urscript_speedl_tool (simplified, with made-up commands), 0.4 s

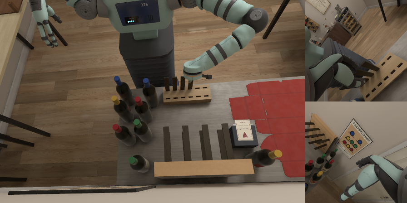R -375 453 460, 0 100 0, 2 0 -100, 81, tips 13 -10 103, 18 89 104, 3 90 105. L 84 889 500, -5 99 -16, 3 -16 -99, 26, tips 13 -20 105, 18 -58 105, 3 -58 105. Base. Camera 1140, -11 91 39, 99 12 0

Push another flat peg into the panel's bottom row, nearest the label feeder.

right: speedl(in_tool([0.000, 0.000, 0.000, 0.00, 0.00, 0.00]), a=5)
right: rq_move(0)
right: set_thumb([0.000, 0.000, 0.000])
right: set_index([0.000, 0.000, 0.000])
right: set_middle([0.000, 0.000, 0.000])
left: speedl(in_tool([0.045, -0.091, 0.012, 0.34, 0.12, 0.03]), a=5)
left: rq_move(173)
left: set_thumb([0.000, 0.000, 0.000])
left: set_index([0.000, 0.000, 0.000])
left: set_middle([0.000, 0.000, 0.000])
set_base([0.000, 0.000, 0.000])
